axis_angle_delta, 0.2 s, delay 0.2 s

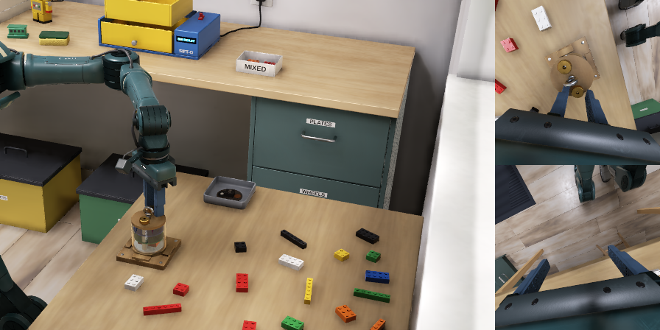R 341 -239 165, 0 0 -100, 0 100 0, 110. L 529 187 103, 0 1 -100, -88 47 1, 31. Base. Camera 1274 -1007 946, -36 81 -46, 90 43 5

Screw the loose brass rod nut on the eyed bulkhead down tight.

right position: 0.0 0.0 0.0
left position: -0.4 0.0 0.0; rotation: 0.00 -0.01 1.00 55.8; gripper: 2.6
base: 0.0 0.0 0.0
